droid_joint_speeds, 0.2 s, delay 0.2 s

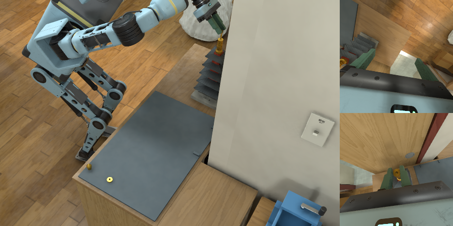R joints 152 7 -93 66 -110 90 73, 689 -63 1139, 70 -22 -68, -30 -95 0, 19. L joints 151 22 -84 64 108 -115 48, 567 162 1130, 0 0 -100, 0 100 0, 110. Torso joints 315. Base. Camera 854 -1401 2143, -17 64 -75, 96 29 2

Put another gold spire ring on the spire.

[-0.02, 0.00, -0.01, 0.02, -0.01, -0.01, 0.03, 0.91, 0.00, 0.00, 0.00, 0.00, 0.00, 0.00, 0.00, 0.00, 0.000, 0.000, 0.000, 0.00]
